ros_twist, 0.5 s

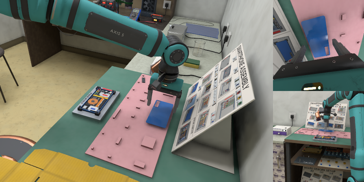R 685 329 48, 0 0 -100, -100 3 0, 90. Camera 749 -311 523, -21 81 -55, 95 31 9

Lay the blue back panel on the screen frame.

twist: {linear: {x: 0.001, y: 0.001, z: -0.023}, angular: {x: 0.00, y: 0.00, z: 0.00}}
gripper: {position: 0.083}
